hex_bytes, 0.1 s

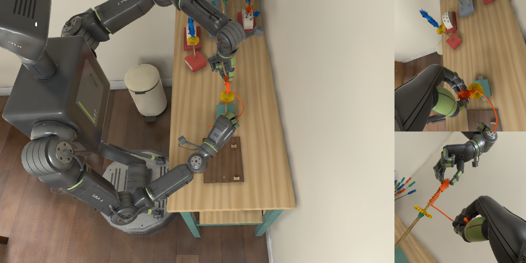R 64 877 541, 58 44 68, 29 -90 34, 0, tips 15 43 124, 23 49 125, 6 48 125, -10 43 56, -22 42 51. L 50 777 650, 13 94 -31, 40 -34 -85, 15, tips 16 -31 124, 24 -60 125, 6 -63 125, -10 -43 56, -22 -41 51. Base. Camera 1056, -7 87 48, 100 8 0

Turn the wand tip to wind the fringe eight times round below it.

800800800800800800FFF8008008008008008008008008008008008008008008008017FC7FF800800800FE9800800800800800800800800800800800800800800800800800800
